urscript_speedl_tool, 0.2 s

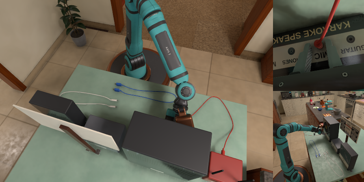R 139 822 236, -25 59 -77, 95 0 -31, 28. Camera 881, -4 86 51, 100 4 0

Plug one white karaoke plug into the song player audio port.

speedl(in_tool([-0.005, 0.005, -0.101, -0.11, 0.11, -0.08]), a=5)
rq_move(191)
